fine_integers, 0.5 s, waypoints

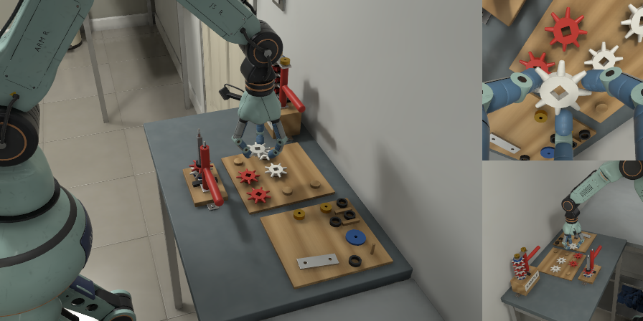R 467 -4 121, 2 0 -100, 98 17 2, 41, tips 0 -29 147, 24 14 145, -25 16 146. Base. Camera 172 -846 771, 23 76 -61, 96 -29 0
46679,-405,12125,20098,23948,136,4115,0,-2862,14718,2370,1398,14543,-2499,1583,14641,0,0,0

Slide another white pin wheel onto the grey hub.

34914,6897,16760,17732,25871,183,2638,0,-2377,14587,2472,1396,14642,-2199,1018,14476,-12,9,0
